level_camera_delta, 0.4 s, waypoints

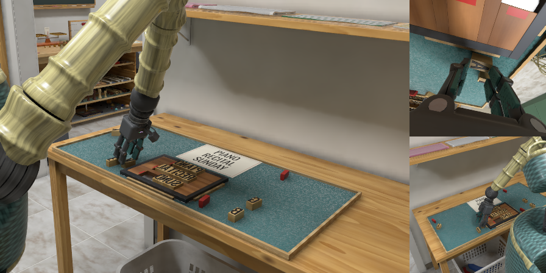R -235 549 1340, -31 91 29, -68 0 -73, 41. Camera 601, 1 34 94, 100 -4 0

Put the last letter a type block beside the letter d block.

R501484500500500500490
